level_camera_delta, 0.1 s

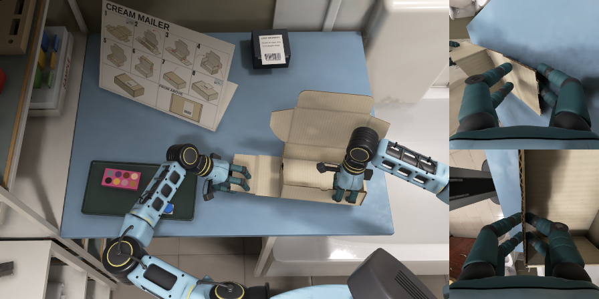R 328 1215 412, -3 97 -26, 12 26 96, 0, tips 19 -6 130, 19 6 130, -19 7 130, -19 -5 130. L 45 1263 465, 71 70 -9, -70 71 9, 37, tips 18 27 131, 19 -26 131, -19 -26 131, -19 26 131. Base. Camera 2159, 0 91 41, 100 0 0

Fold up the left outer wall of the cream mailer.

R500503498502500500500t500520488i500469478m500472481r500530478 L503485499499500495499t500500500i500500500m500499500r500500500 B500500500
